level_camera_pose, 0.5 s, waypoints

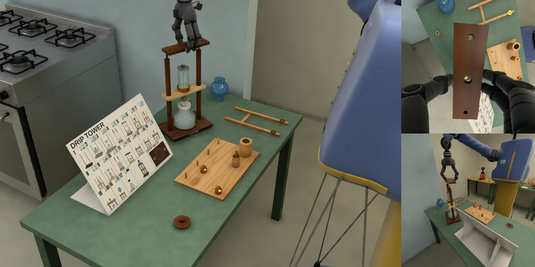R -61 705 1662, 1 100 0, 58 -1 -81, 52, tips 0 -39 176, 15 36 178, -15 36 178. Base. Camera 1136, 0 57 82, 100 0 0
R485676665501600500558499419052t500500500i500500500m500500500 B500500500

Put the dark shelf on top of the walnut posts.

R481679670501600500559500420037t500520495i500484497m500484496 B500501500
